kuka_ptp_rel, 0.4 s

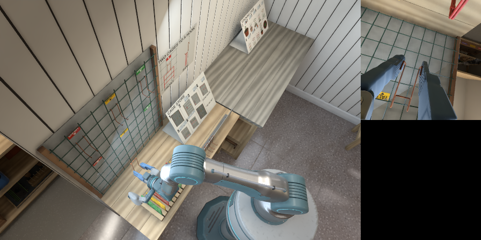R joints -27 61 114 29 -54 -3, 642 201 263, 85 -1 -53, 1 100 0, 38. Torso joints 419. Base. Camera 263 392 1467, 27 -42 -87, -82 -57 2

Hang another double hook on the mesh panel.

PTP_REL {A1 -5.34, A2 2.68, A3 -13.74, A4 11.76, A5 8.38, A6 -9.74}
GRIP(28.2)
